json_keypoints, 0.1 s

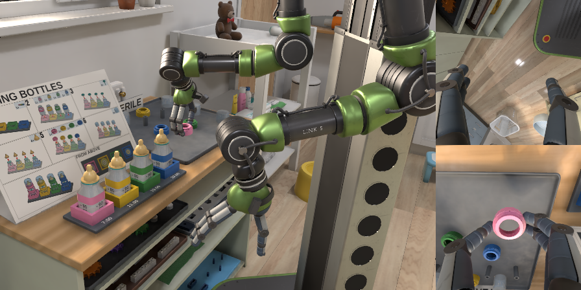R 294 -353 76, -1 -1 -100, 58 81 -1, 45, tips 0 -31 145, 12 32 147, -12 31 147. L 257 219 48, 30 0 -95, -95 0 -30, 126, tips 0 75 145, 12 -74 147, -12 -74 147. Base. Camera 429 911 592, -18 -89 -41, -98 17 5
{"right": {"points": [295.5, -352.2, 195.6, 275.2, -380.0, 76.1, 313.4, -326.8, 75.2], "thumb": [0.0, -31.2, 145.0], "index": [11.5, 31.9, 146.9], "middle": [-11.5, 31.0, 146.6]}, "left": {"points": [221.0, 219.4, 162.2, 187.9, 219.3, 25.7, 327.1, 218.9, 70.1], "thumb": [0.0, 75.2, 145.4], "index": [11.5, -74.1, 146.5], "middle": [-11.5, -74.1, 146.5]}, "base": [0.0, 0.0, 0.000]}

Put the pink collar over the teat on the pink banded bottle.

{"right": {"points": [344.3, -318.1, 208.3, 333.2, -341.6, 88.4, 353.9, -295.4, 88.2], "thumb": [0.0, -17.9, 142.0], "index": [11.5, 20.1, 144.8], "middle": [-11.5, 20.2, 144.6]}, "base": [-0.1, 0.0, 0.000]}
